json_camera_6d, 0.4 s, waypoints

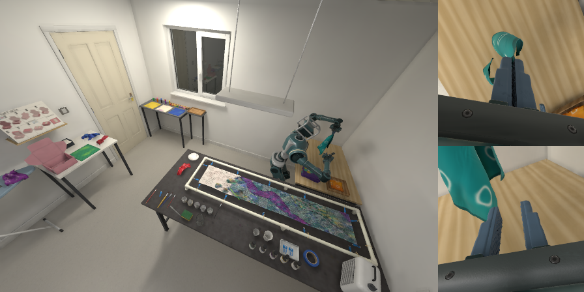R 1372 102 1837, 59 -34 73, 79 43 -44, 24. L 1430 -161 1826, 31 57 76, 48 60 -64, 2. Base. Camera 2221, 6 -75 -66
{"right": {"position": [1.372, 0.102, 1.837], "rotation": [0.167, -0.833, -0.527, 0.788, 0.435, -0.437], "gripper": 0.024}, "left": {"position": [1.430, -0.161, 1.826], "rotation": [0.817, -0.570, 0.087, 0.484, 0.595, -0.642], "gripper": 0.002}, "base": [0.000, 0.000, 0.000]}

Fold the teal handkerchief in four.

{"right": {"position": [1.394, 0.083, 1.867], "rotation": [0.148, -0.835, -0.531, 0.835, 0.393, -0.385], "gripper": 0.024}, "left": {"position": [1.429, -0.161, 1.826], "rotation": [0.860, -0.510, 0.021, 0.386, 0.622, -0.681], "gripper": 0.003}, "base": [0.000, 0.000, 0.000]}
